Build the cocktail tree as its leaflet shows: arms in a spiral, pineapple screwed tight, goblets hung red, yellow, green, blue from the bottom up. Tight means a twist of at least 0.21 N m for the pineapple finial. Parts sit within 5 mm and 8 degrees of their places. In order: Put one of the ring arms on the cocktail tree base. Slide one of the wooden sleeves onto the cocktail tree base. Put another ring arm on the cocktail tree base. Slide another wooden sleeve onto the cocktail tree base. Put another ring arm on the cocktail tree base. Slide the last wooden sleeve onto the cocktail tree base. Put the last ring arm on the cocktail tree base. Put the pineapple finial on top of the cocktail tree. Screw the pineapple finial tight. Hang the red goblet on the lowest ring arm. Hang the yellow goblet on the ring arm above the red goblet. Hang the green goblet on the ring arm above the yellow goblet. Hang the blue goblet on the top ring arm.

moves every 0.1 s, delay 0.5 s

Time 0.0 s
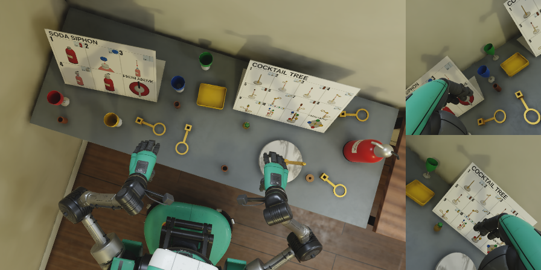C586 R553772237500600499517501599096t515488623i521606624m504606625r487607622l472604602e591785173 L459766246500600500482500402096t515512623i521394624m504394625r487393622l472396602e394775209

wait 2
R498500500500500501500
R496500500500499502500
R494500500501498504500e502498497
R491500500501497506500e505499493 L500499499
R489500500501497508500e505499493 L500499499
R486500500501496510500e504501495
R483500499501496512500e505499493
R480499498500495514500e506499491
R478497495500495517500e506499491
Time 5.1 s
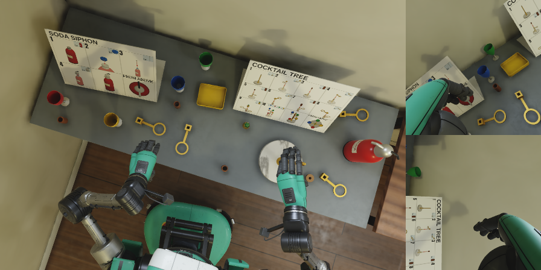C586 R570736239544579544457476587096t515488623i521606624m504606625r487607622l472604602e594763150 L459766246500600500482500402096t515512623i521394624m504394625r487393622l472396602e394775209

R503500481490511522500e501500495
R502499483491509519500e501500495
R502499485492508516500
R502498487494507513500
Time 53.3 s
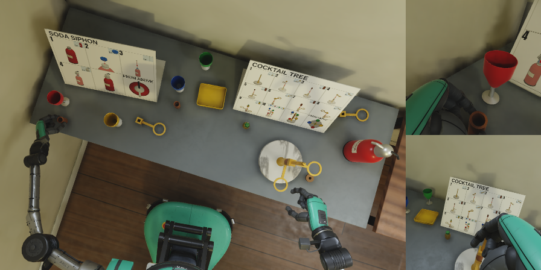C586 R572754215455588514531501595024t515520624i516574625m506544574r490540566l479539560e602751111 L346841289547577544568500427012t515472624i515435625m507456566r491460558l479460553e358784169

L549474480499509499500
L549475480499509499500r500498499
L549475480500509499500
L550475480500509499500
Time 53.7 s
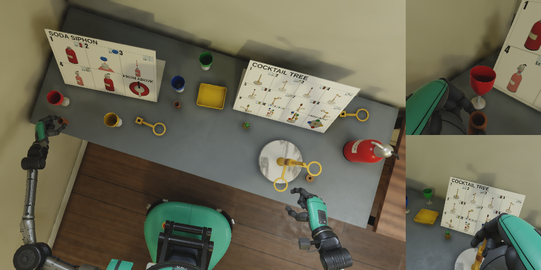C586 R572754215455588514531501595024t515520624i516574625m506544574r490540566l479539560e602751111 L358826284549577541564500423012t515472624i515435625m507456563r490460557l479459552e354777160

L550475480499508500500
L550475480499508500500
L550475480500509500500
L549475480500509499500
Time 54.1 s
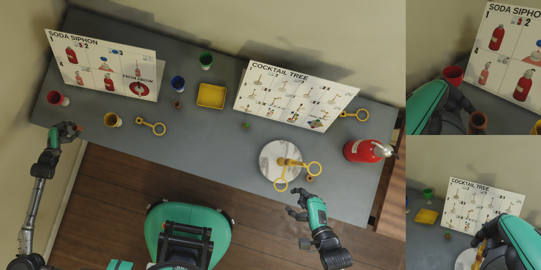C586 R572754215455588514531501595024t515520624i516574625m506544574r490540566l479539560e602751111 L377816276554577535554500416012t515472624i515435625m507455563r490458556l478458551e352772154

L549475480500509499500
L549475480500509499500
L549475481500509500500
L549475481499508500500
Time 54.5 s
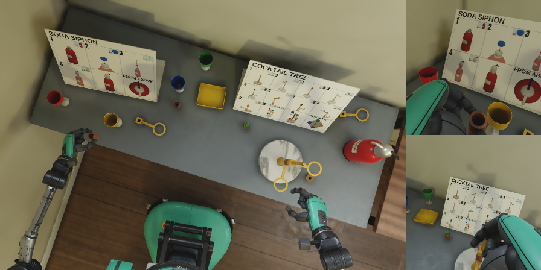C586 R572754215455588514531501595024t515520624i516574625m506544574r490540566l479539560e602751111 L398806267557577528545500410012t515472624i515435625m507455563r490457556l478458551e352769151

L550475480499508500500
L549475480500509500500
L549475480500509499500e508509529
L549475481500508499500e513507534
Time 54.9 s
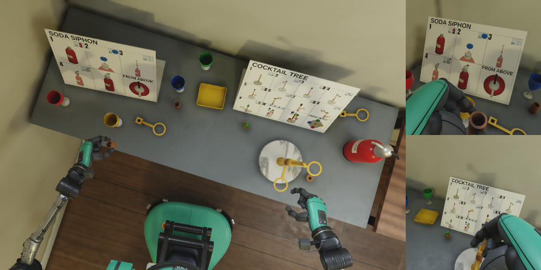C586 R572754215455588514531500595024t515520624i516574625m506544574r490540566l479539560e602751111 L418796258560577522533500406012t515472624i515435625m507455563r490457556l478458551e352770154

L549475481500508500500t500490497e517504538
L549476480500508500500e522504541
L549476480500509500500e526503542
L549475480500509500500e530499542
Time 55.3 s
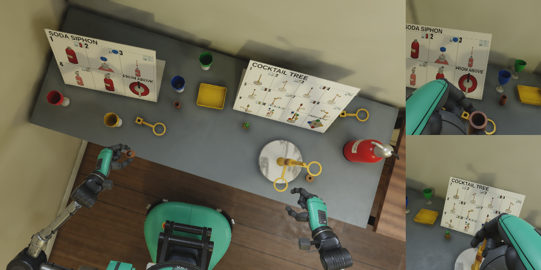C586 R572754215455588514531500595024t515520624i516574625m506544574r490540566l479539560e602751111 L439785250562577514522500402012t515472624i515435625m507455563r490457556l478458551e355774164

L549475480500508499500
L549475480500508499500
L549475480500508500500
L549475480500508500500
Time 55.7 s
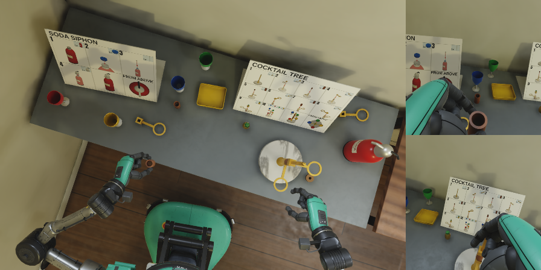C586 R572754215455588514531501595024t515520624i516574625m506544574r490540566l479539560e602751111 L459775242564577507511500401012t515473624i515435625m507455563r490457556l478458551e364776181

L549476480500508500500
L549476481500508500500e543478522
L547476481500508499500
L538480484500506499500
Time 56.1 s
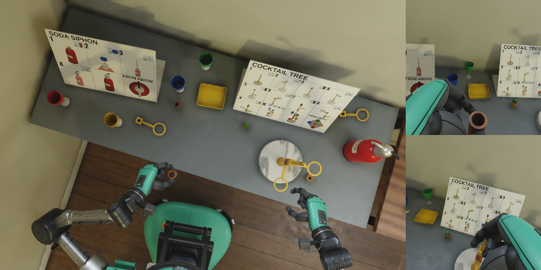C586 R572754215455588514531500595024t515520624i516574625m506544574r490540566l479539560e602751111 L479765233564577500499500400012t515473624i515435625m507455563r490457556l478458551e379773197

L528485488500505499500
L515492493
L505497497
hold
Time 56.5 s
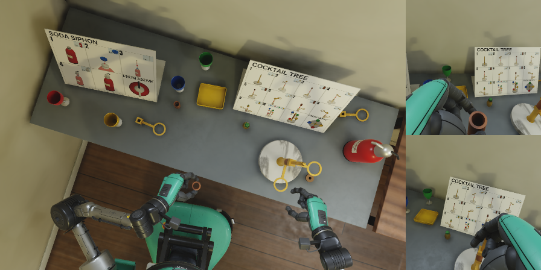C586 R572754215455588514531501595024t515520624i516574625m506544574r490540566l479539560e602751111 L499755225563577492488500401012t515473624i515435625m507455563r490457556l478458551e397765207

hold
hold
B504496498
B510489496
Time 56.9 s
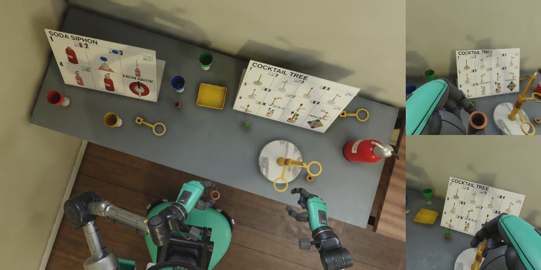C586 R572754215455588514531501595024t515520624i516574625m506544574r490540566l479539560e602751111 L510750221563577488482500402012t515473624i515435625m507455563r490457556l478458551e404762209

B518481493
B524474490
L505501503500500501500 B530467487
B535462485
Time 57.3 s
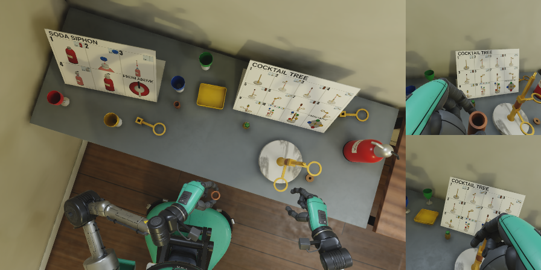C586 R572754215455588514531500595024t515520624i516574625m506544574r490540566l479539560e602751111 L510750221564576488482500402012t515473624i515435625m507455563r490457556l478458551e405762209

B538459484
B539458483
B539457483
B538458484
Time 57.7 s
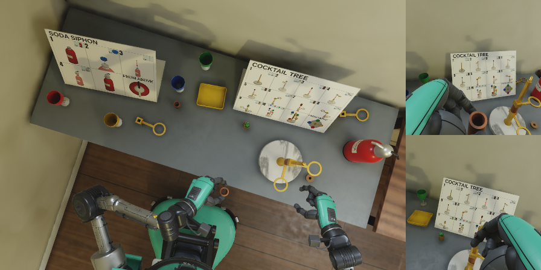C586 R584754219455588515533500594024t515520624i516574625m506544574r490540566l479539560e614751115 L521750226563576487480500402012t515473624i515435625m507455563r490457556l478458551e419762218

B536461485
B531467487
B526473489
B519480492
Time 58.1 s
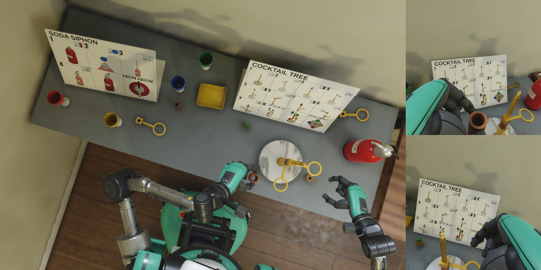C586 R608754226456588517538501593024t515520624i516574625m506544574r490540566l479539560e633751120 L547750236562577484475500403012t515473624i515435625m507455563r490457556l478458551e444762233

B512487495
hold
hold
hold
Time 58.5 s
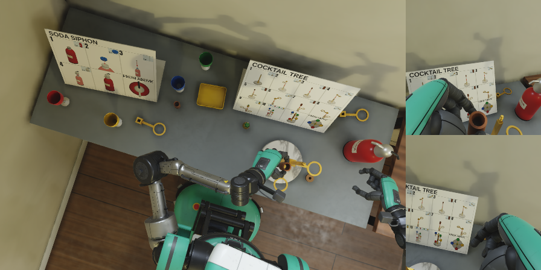C586 R631755232456588519541501591024t515520624i516574625m506544574r490540566l479539560e650751125 L570750244561577481471500404012t515473624i515435625m507455563r490457556l478458551e465762245

hold
hold
hold
hold
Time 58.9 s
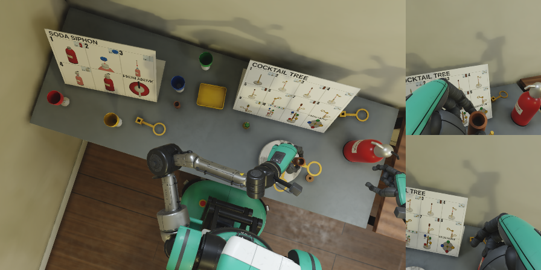C586 R637754233457588520542501591024t515520624i516574625m506544574r490540566l479539560e654751126 L576750246561577481470500405012t515473624i515435625m507455563r490457556l478458551e470762247

hold
hold
hold
L492494503
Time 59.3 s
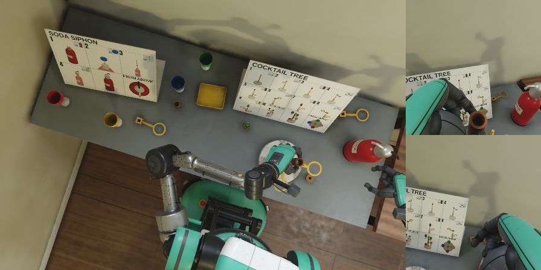C586 R637754233457588520542501591024t515520624i516574625m506544574r490540566l479539560e654751126 L576750246561577481470500405012t515473624i515435625m507455563r490457556l478458551e470762247

L486490506
L490500505
L500514501500501500500
L513518496
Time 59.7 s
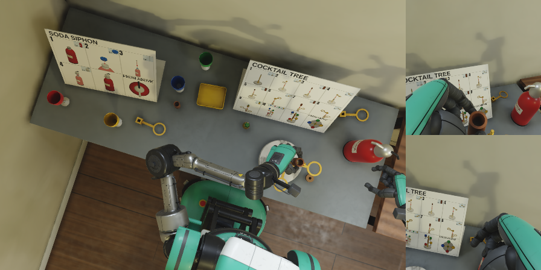C586 R636754233457588520542500591024t515520624i516574625m506544574r490540566l479539560e654751126 L575750246561577481470500405012t515473624i515435625m507455563r490457556l478458551e470762247

L520512494
L515506495
hold
L499499499
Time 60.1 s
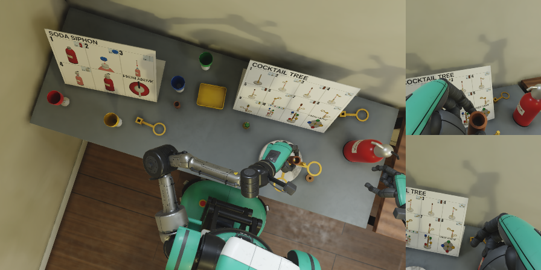C586 R636754233457588520542500591024t515520624i516574625m506544574r490540566l479539560e653751126 L572749248561577481470500405012t515473624i515435625m507455563r490457556l478458551e467763247

hold
hold
hold
L506501499
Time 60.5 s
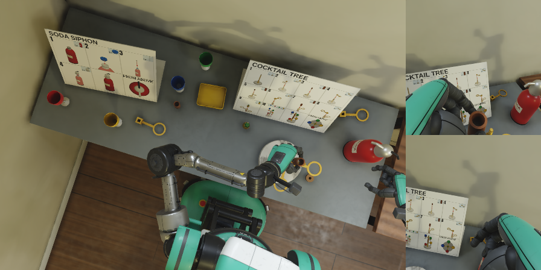C586 R637754233457588520542501591024t515520624i516574625m506544574r490540566l479539560e654751126 L578754246561577480469500405012t515473624i515435625m507455563r490457556l478458551e471764248

L512503497500500499500
L518505496
L520507495500500499500
L515510497500500499500
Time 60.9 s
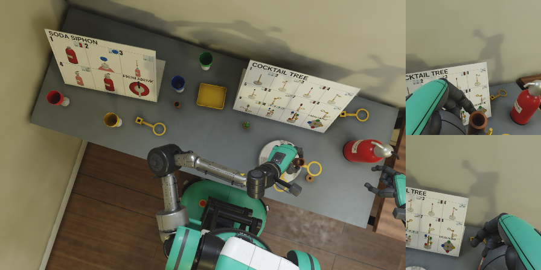C586 R636754233457588520542500591024t515520624i516574625m506544574r490540566l479539560e653751126 L578754246561577480469500405012t515473624i515435625m507455563r490457556l478458551e470764248

L508515498
L502522499e495510501
L499529500e490514501
L499537500e489520501
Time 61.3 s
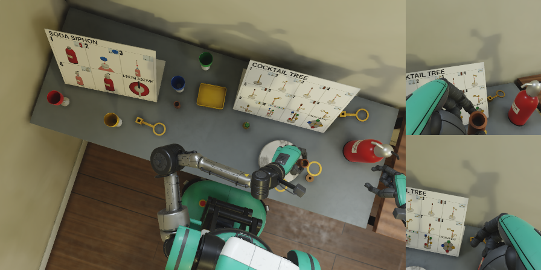C586 R636754233457588520542500591024t515520624i516574625m506544574r490540566l479539560e654751126 L583755245562576480469500405012t515473624i515435625m507455563r490457556l478458551e476764248

L500544500e489523500
L500548500e489524499
L500547500e489524498
L499544500e490522498
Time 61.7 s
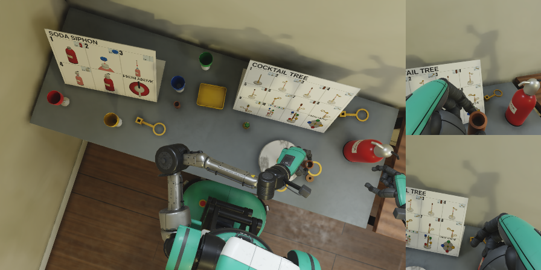C586 R637754233457588520542501591024t515520624i516574625m506544574r490540566l479539560e654751126 L586763244562576480469501405012t515473624i515435625m507455563r490457556l478458551e475768249

L500537500
L500526500
L500513500
hold
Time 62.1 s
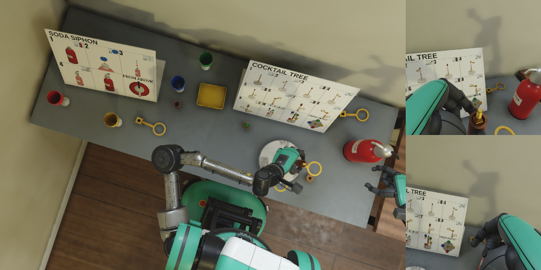C586 R637754233457588520542500591024t515520624i516574625m506544574r490540566l479539560e654751126 L586781244562576480469500405012t515473624i515435625m507455563r490457556l478458551e470778248

hold
hold
L500500500
hold
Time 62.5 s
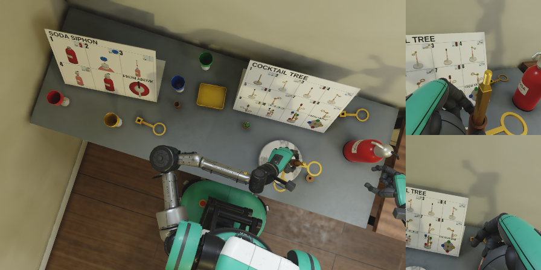C586 R637754233457588520542501591024t515520624i516574625m506544574r490540566l479539560e653751126 L586794244562576480469500405012t515473624i515435625m507455563r490457556l478458551e468784248

R502501500500502500500
R508504499500506500500e500502496
R515507498500510500500e499503491
R520509497501514501500e499505490
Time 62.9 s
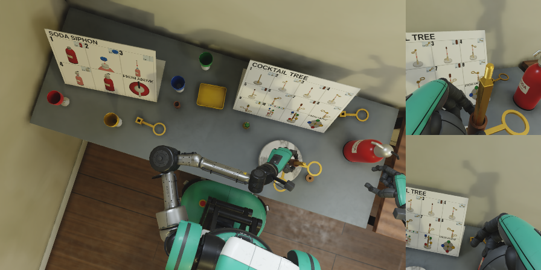C586 R637754233457588520542500591024t515520624i516574625m506544574r490540566l479539560e653751126 L586795244562576480469500405012t515473624i515435625m507455563r490457556l478458551e468784248

R521511497501516501500e499507489
R519511497501515501500e500509491
R514509498501512501500e500507493
R509505499501507501500e499502496
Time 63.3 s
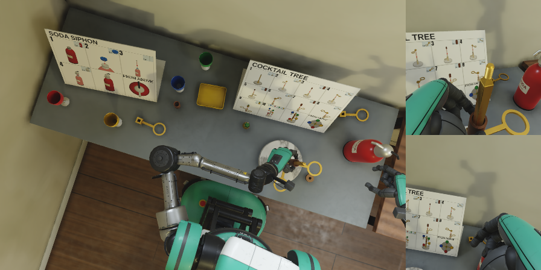C586 R639755233458588522547501588024t515520624i516574625m506544574r490540566l479539560e653751124 L586795244562576480469500405012t515473624i515435625m507455563r490457556l478458551e468784247

Re499499498
hold
hold
hold
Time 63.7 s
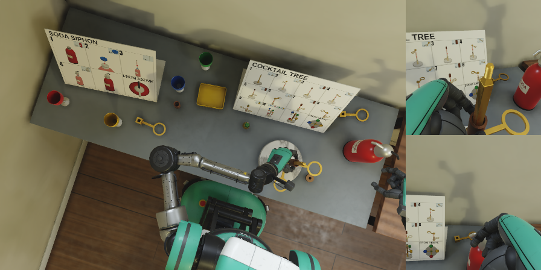C586 R647760232462587532564500576024t515520624i516574625m506544574r490540566l479539560e653755120 L586795244562576480469500405012t515473624i515435625m507455563r490457556l478458551e468784247

hold
R500507498500497500500t500497500i499503500 Lt500492499i501508498
R500515497500492500500 L500499500t500497500i500503500
R499525498501487500500 Lt500501500i500499500
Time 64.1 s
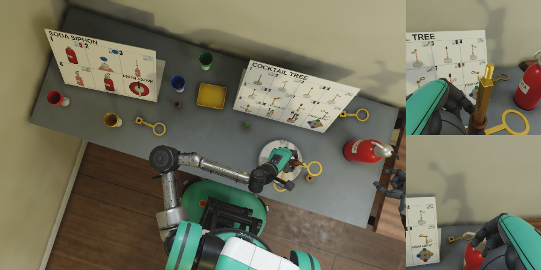C586 R648761232463586534567500574024t515520624i516574625m506544574r490540566l479539560e653755120 L586795244562576480469500405012t515473624i515435625m507455563r490457556l478458551e468784247

R498531503501484500500 Li500499500
R496529519500488500500 Lt500502500i500498500
R496523535500495501500 L499498500t500502500i500498500
R499512547500503501500e513564574 L493492503t500506500i500493500m500500502r500501501l500501501
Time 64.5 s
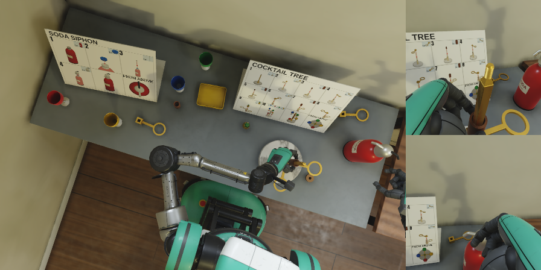C586 R648762232462586533565500576026t515519624i515575625m506544574r490540566l479539560e654760120 L586795244562576480469500405013t515473624i515435625m507455563r490457556l478458551e468784247

R501501552500510501500 L486483506t500506500i500493500m500501506r500503503l500500503
R500494554501515500500 L473474509i500494500r500502506l500501503
R502496553501518499500 L461470512500500501500i500497500m500500506r500501504l501503504
R507499553501519499500 L453470515501500502500t500501500m500500506r500500503l501502505
